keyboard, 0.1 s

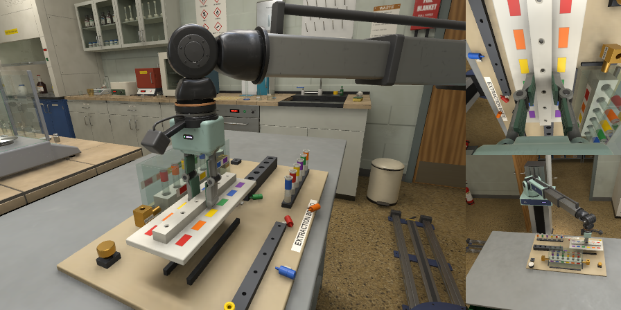R -59 204 392, 0 100 0, -90 0 44, 23. Base. Camera 1193, -1 32 95, 100 3 0

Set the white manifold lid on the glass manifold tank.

> a4 r14 w18 x23
